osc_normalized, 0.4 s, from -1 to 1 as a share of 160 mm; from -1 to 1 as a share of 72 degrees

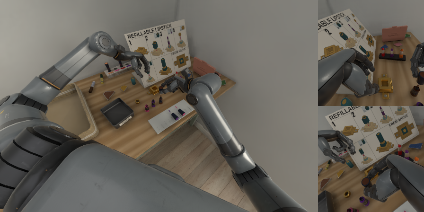R 480 150 106, -31 74 -60, 95 26 -18, 8, tips 17 29 123, 25 61 125, 6 45 65, -14 42 58. L 534 278 136, -5 -44 -90, -98 17 -3, 33, tips 16 -22 124, 26 -71 124, 6 -71 124, -13 -41 67. Base. Head 22 54. Camera 118 27 491, 55 22 -81, 37 -93 0

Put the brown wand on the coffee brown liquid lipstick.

[0.000, 0.001, -0.044, 0.000, 0.000, 0.000, 1.00, 0.000, 0.000, 0.000, 0.000, 0.000, 0.000, 0.000, 0.000, 0.000, 0.000, 0.000, 0.000, 0.000, 0.000, 0.000, 0.000, 0.000, 0.000, 0.32, 0.000, 0.000, 0.000, 0.000, 0.000, 0.000, 0.000, 0.000, 0.000, 0.000, 0.000, 0.000, 0.000, 0.000, 0.000, 0.000, 0.000]
